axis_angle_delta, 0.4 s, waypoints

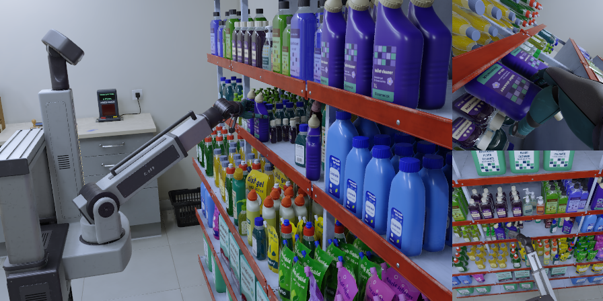R 745 287 442, 98 3 -22, -4 100 -3, 93, tips 15 -10 122, 21 113 114, 4 105 123, -12 106 119, -28 101 98. Base. Camera 167 -1565 832, 21 94 -27, 97 -23 -4

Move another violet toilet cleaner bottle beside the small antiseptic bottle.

position: -3.1 -1.4 0.6; rotation: -0.05 -0.01 1.00 2.7; thumb: 0.0 -0.1 -0.1; index: 0.0 0.2 -0.1; middle: 0.0 0.0 0.0; ring: 0.0 0.0 0.0; little: 0.0 0.0 0.0
base: 0.0 0.0 0.0
